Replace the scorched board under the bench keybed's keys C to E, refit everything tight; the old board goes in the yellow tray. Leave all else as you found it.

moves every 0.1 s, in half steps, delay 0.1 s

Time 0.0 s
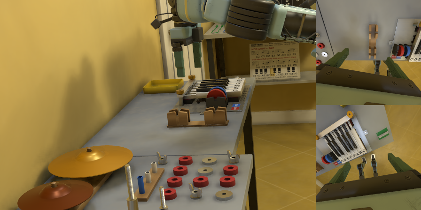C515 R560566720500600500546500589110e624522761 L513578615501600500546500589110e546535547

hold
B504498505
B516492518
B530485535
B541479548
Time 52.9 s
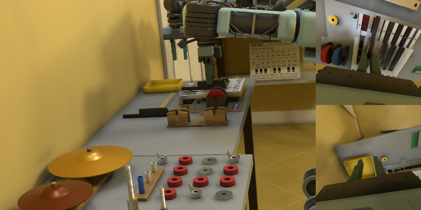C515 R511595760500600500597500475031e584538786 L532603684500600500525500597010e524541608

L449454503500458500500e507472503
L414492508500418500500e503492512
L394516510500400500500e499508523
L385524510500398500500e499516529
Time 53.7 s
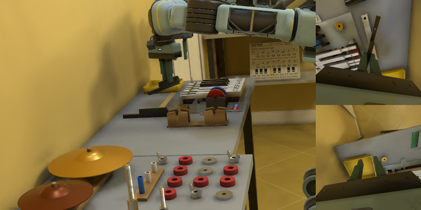C515 R511595760500600500597500475031e584538786 L493601688501600500421501561010e526540618

L430540508500434502500
L460560505500466502500
L482560502
L496542501500498502500
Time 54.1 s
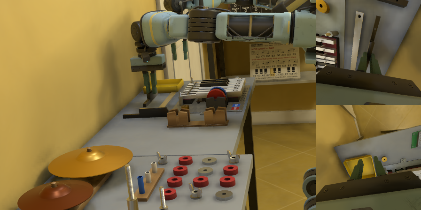C515 R511595760500600500597500475031e584539786 L481612690500600500403500525010e527550629

L500520500
L500508500
hold
hold
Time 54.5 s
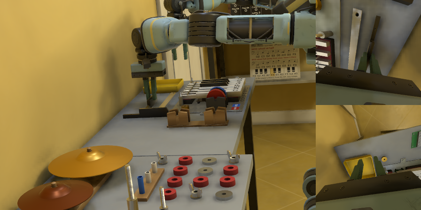C515 R511595760500600500597500475031e584539786 L480615690499600500403500525010e527551629

L500502500502500500514
hold
hold
hold
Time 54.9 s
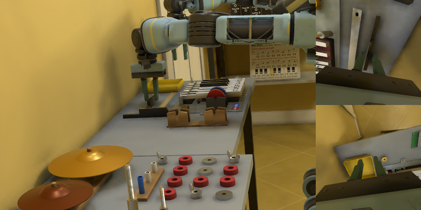C515 R511595760500600500597500475031e584539786 L480615690500600500403500525024e527551629

hold
L500482502
L502454500
L519440494500516500500
L548446485500542500500
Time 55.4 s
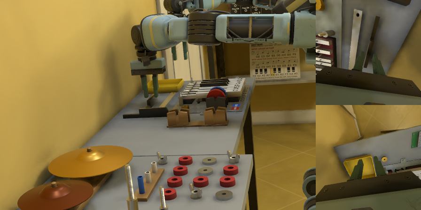C515 R511595761500600500597500475031e584539786 L481609690500600500403499526024e527547627

L571460477498562500493
L586476474498576500500
L596488472500586498500e496478429
L607492467500594498500e499478434
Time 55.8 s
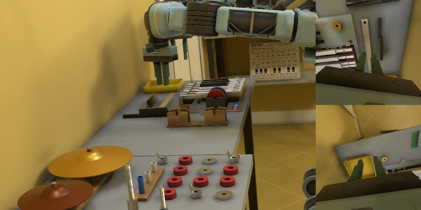C515 R511595760500600500597500475031e584538786 L497601685499600500427499569017e525540611

L617492465498602499500
L621492464498606499500
L615492465500602498500
L588504473500578498500
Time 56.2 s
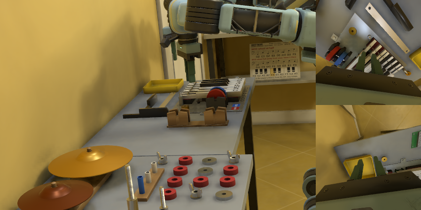C515 R511595760500600500597500475031e584539786 L519599678499600500485500599017e525538602

L554518485498548499500
L525518494498522499500e499502496
hold
hold
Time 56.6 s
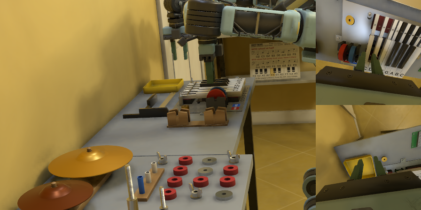C515 R511595761500600500597500475031e584538786 L532601674499600500525500597017e525538598

hold
L500518500
L500534500
L500536500
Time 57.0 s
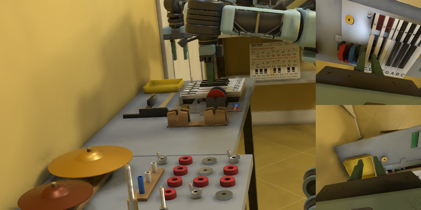C515 R511595760500600500597500475031e584539786 L532604673500600500525500597017e524540598

L500530500
L500526500
L500522500
L500514500
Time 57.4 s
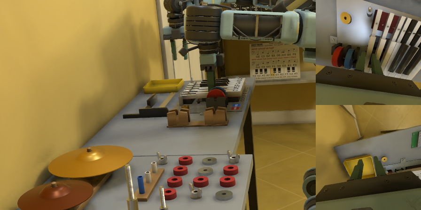C515 R511595760500600500597500475031e584539786 L532610674500600500525500597017e524544598

hold
hold
L500500500500500500483
hold
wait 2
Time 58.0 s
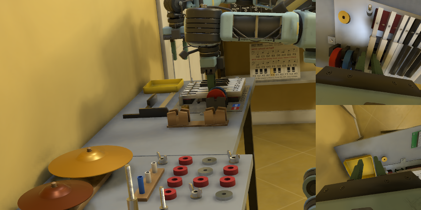C515 R511595760500600500597500475031e584539786 L532612674500600500525500597017e524544599

hold
hold
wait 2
L500480500
L500458500
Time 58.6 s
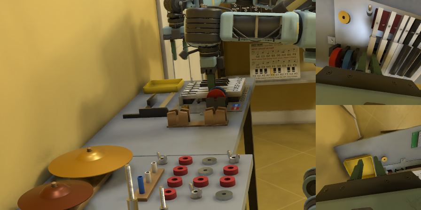C515 R511595760500600500597500475031e584539786 L532612674500600500525500597013e524544599

L500434498
L498426490e510456483
L489442453
L480468414
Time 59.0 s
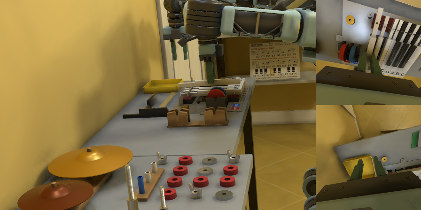C515 R511595761500600500597500475031e584539786 L532599673500600500525500597013e525537597

L474490389
L473504383e533514386
L473512383e540520390
L471512384e549522392
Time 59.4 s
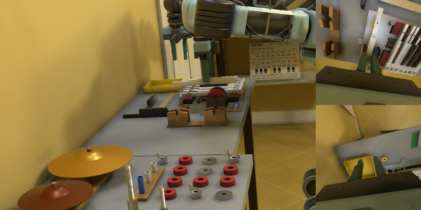C515 R511595760500600500597500475031e584539786 L526596651500600500525500597013e530538575

L471512384e555522401
L473512383e562522406
L473510383e565522417
L471514385
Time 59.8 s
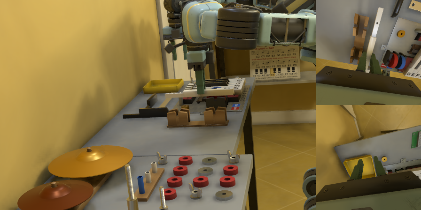C515 R511595760500600500597500475031e584539786 L519599623500600500525500597013e545544548

L475536401
L482558422
L490570457
R500500500 L495570487
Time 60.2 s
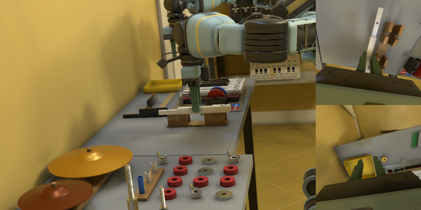C515 R511595760500600500597500475031e584539786 L515606605500600500525500597013e554549539

L498552500
L500532502
L502514500
hold
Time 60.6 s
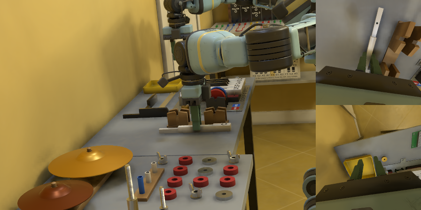C515 R511595760500600500597500475031e584539786 L514617603500600500525500597013e554553538

hold
L500500500
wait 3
L500500500500500500513
hold
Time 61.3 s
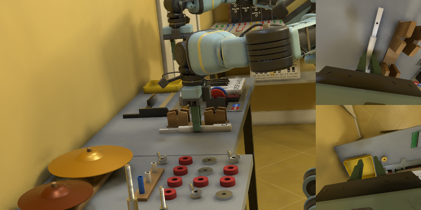C515 R511595760500600500597500475031e584539786 L514617603500600500525500597013e554553538

hold
hold
hold
L500478500
L500452502
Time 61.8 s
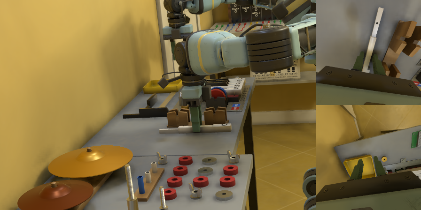C515 R511595760500600500597500475031e584539786 L514617603500600500525500597026e554553538

L505430521
L512422551500500498491
L519444584e449470547
L526474611500500500500e435470566
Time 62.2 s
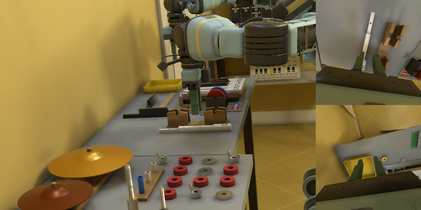C515 R511595760500600500597500475031e584539786 L515604608500600500525500597022e552549541

L529492625e429472582
L531496626e429478594
L531494626e435482601
L531496624e443484608
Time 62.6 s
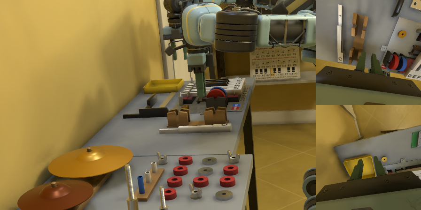C515 R511595760500600500597500475031e584538786 L522600633500600500525500597017e537543558

L529494625e452480614
L529494625
L528494623
L529496618
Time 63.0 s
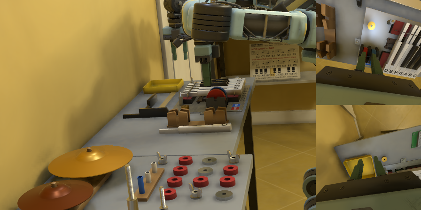C515 R511595760500600500597500475031e584539786 L529599660500600499525501597017e527540584

L523508589
L512522553e496506554
L505520521e499502523
L501508506
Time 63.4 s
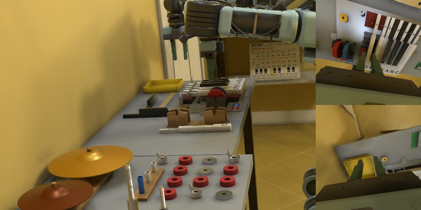C515 R511595761500600500597500475031e584539786 L534600680500600499525501597017e524540604

hold
hold
L498518499
L498534499
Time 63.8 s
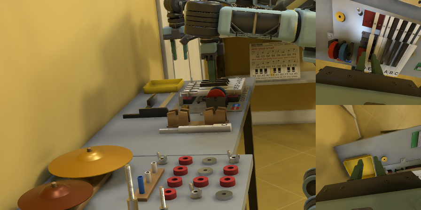C515 R511595760500600500597500475031e584538786 L534601680500600500525500597017e524540605

L500536498
L500530500
L500526500
L500522500
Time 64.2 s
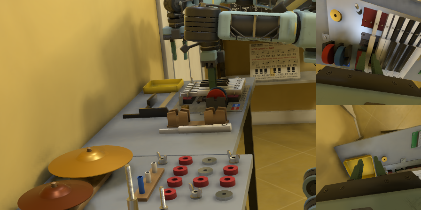C515 R511595760500600500597500475031e584539786 L534608680500600500525500597017e524544605

L500514500
hold
hold
L500498500500500500483
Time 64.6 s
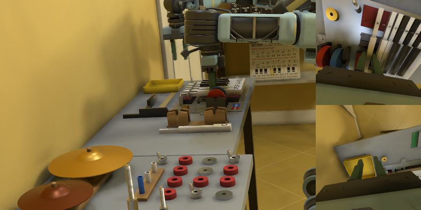C515 R511595760500600500597500475031e584538786 L534612680500600500525500597017e523546605

hold
hold
L500500500
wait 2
L500480500
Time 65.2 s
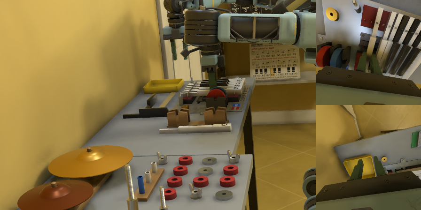C515 R511595760500600500597500475031e584538786 L534611680500600500525500597013e523546605

L500456500
L497434495
L492426483
L474446449e509470440
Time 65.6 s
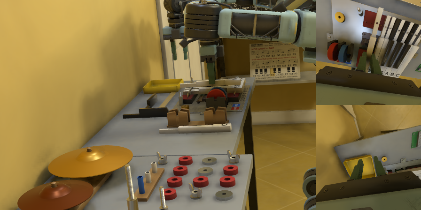C515 R511595760500600500597500475031e584538786 L533599679500600500525500597013e524540603

L454478410
L446498391
L443506388
L444506390e529514397
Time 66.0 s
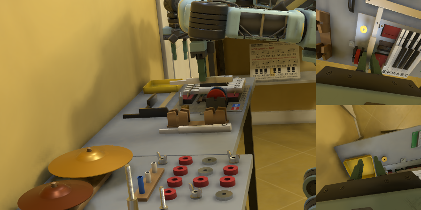C515 R511595760500600500597500475031e584538786 L522597658500600501525499597013e527540581

L447512393e533512410
L457538413
L469568437
L482582467
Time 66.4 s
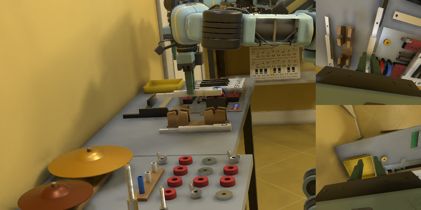C515 R511595760500600500597500475031e584539786 L512605639500600500525500597013e533546565

L494576491
L500554502
L500532502
L500514500
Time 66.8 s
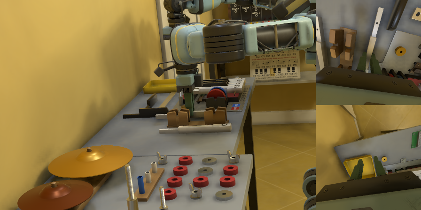C515 R511595760500600500597500475031e584539786 L512617638500600500525500597013e532551565

L500504500
hold
hold
L500500500
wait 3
L500500500500500500513
hold
